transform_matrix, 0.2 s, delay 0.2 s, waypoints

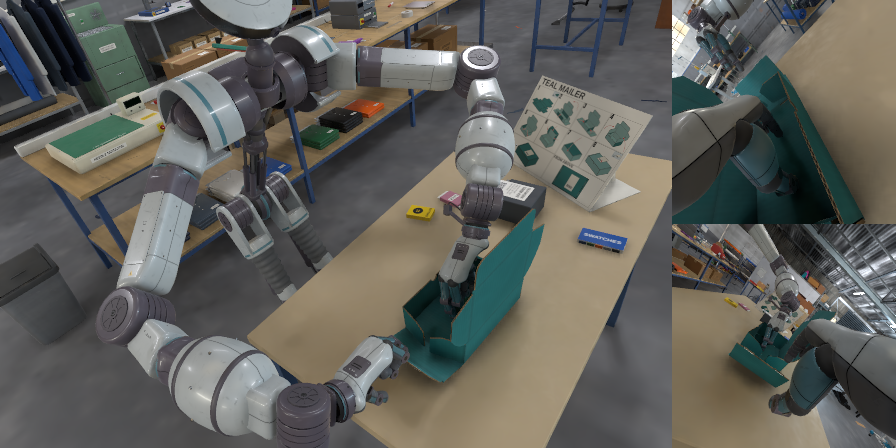R 704 -311 924, 8 47 -88, -3 88 47, 45, tips 21 13 153, 21 102 155, 9 55 92. L 674 9 822, 18 -1 -98, 0 100 -1, 51, tips 19 -8 153, 21 -106 154, 9 -55 93. Base. Camera 1049 -662 1673, -61 52 -60, 73 67 -17
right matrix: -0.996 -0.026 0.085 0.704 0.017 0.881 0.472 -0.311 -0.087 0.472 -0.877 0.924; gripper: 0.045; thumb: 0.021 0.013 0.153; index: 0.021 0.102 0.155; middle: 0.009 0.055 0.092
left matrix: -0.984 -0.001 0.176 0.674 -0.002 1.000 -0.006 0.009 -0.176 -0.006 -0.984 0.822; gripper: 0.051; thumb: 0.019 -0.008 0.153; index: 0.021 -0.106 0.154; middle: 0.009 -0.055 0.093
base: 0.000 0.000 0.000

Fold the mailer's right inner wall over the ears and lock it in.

right matrix: -0.997 -0.019 0.072 0.706 0.017 0.883 0.469 -0.310 -0.073 0.468 -0.880 0.923; thumb: 0.022 0.014 0.153; middle: 0.009 0.055 0.093
left matrix: -0.987 0.003 0.162 0.671 0.000 1.000 -0.018 0.008 -0.162 -0.018 -0.987 0.803; gripper: 0.036; thumb: 0.028 -0.020 0.154; index: 0.023 -0.106 0.155
